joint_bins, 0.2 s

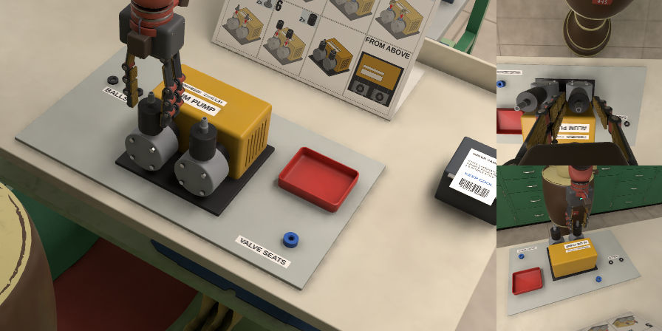R joints 6 6 33 108 0 33 168, 484 -50 962, -1 0 -100, -11 99 0, 60. Torso joints 266. Camera -322 -680 1880, 61 33 -72, 55 -83 9

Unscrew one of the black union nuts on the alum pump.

129 129 129 128 129 124 128 115 128
